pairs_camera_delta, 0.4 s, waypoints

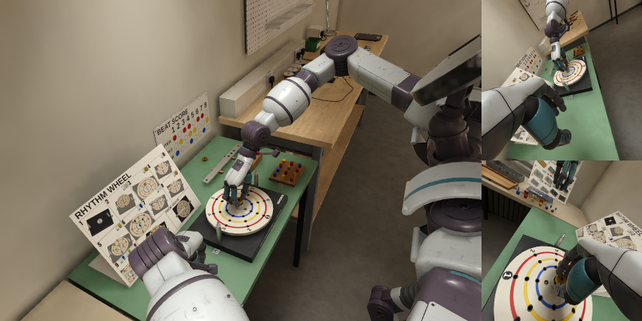R -5 142 1189, 5 80 60, -72 44 -54, 16, tips 22 42 152, 34 79 154, 9 77 153. L -120 286 812, 2 80 60, -5 60 -80, 42, tips 22 -27 153, 34 -89 154, 9 -89 154. Base. Camera 923, -4 -80 -60

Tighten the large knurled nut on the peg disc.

R: position x=+2 y=+0 z=+1 rotation rx=+1.2 ry=+14.9 rz=+11.7 grip=-16 thumb thumb_x=+1 thumb_y=+23 thumb_z=-8 index index_x=-3 index_y=-14 index_z=-4 middle middle_x=-1 middle_y=-13 middle_z=-5 | L: position x=+0 y=+0 z=+0 thumb thumb_x=+0 thumb_y=+0 thumb_z=+0 index index_x=+0 index_y=+0 index_z=+0 middle middle_x=+0 middle_y=-1 middle_z=+0 | base forward=+0 left=+0 turn_left=+0.0
